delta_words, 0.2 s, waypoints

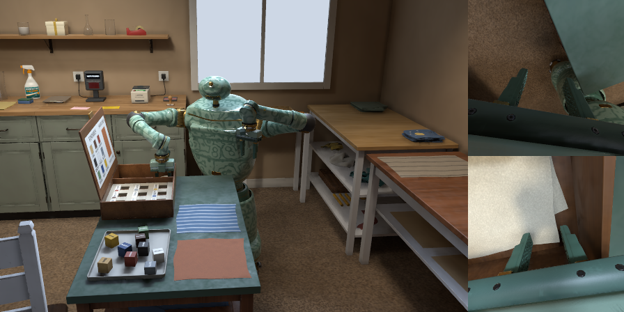R -333 806 1870, 1 100 -1, 100 -1 9, 44. L 73 643 1843, 0 100 1, -82 0 57, 56. Base. Camera 834, 0 33 94, 100 -1 0

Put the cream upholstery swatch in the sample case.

R down 3 near 1 L right 0 B500500500
